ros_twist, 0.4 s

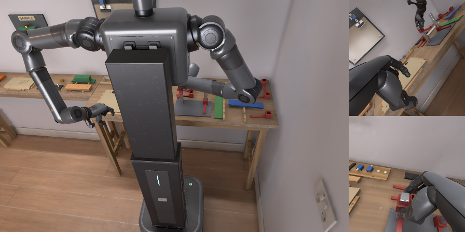R 402 -67 941, 5 42 -91, 96 -28 -7, 14, tips 16 23 123, 25 62 125, 6 45 63, -14 43 56. L 102 304 943, 30 -7 -95, -86 41 -30, 32, tips 17 -13 123, 26 -79 125, 6 -44 75, -13 -40 67. Base. Camera -735 -211 1772, 72 13 -68, 11 -99 -7

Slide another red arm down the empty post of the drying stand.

right_twist: {linear: {x: 0.000, y: 0.000, z: -0.158}, angular: {x: 0.00, y: 0.00, z: 0.00}}
right_gripper: {position: 0.000}
right_thumb: {thumb_x: 0.000, thumb_y: 0.000, thumb_z: 0.000}
right_index: {index_x: 0.000, index_y: 0.000, index_z: 0.000}
right_middle: {middle_x: 0.000, middle_y: 0.000, middle_z: 0.000}
right_ring: {ring_x: 0.000, ring_y: 0.000, ring_z: 0.000}
left_twist: {linear: {x: 0.000, y: 0.000, z: 0.000}, angular: {x: 0.00, y: 0.00, z: 0.00}}
left_gripper: {position: 0.032}
left_thumb: {thumb_x: 0.000, thumb_y: 0.000, thumb_z: 0.000}
left_index: {index_x: 0.000, index_y: 0.000, index_z: 0.000}
left_middle: {middle_x: 0.000, middle_y: 0.000, middle_z: 0.000}
left_ring: {ring_x: 0.000, ring_y: 0.000, ring_z: 0.000}
cmd_vel: {linear: {x: 0.000, y: 0.000}, angular: {z: 0.000}}
